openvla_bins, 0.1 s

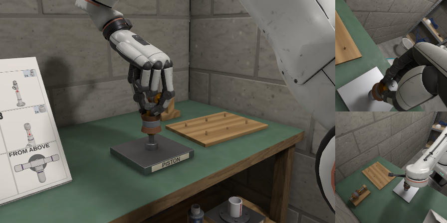R -43 -12 752, 0 96 27, 91 12 -40, 15, tips 21 45 176, 34 80 177, 8 83 179, -15 61 79, -31 60 72. Base. Camera 1095, -1 -96 -28

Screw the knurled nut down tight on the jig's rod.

128 128 128 128 128 128 1 124 116 131 130 132 130 128 133 130 129 128 128 127 128 128 128 128 128
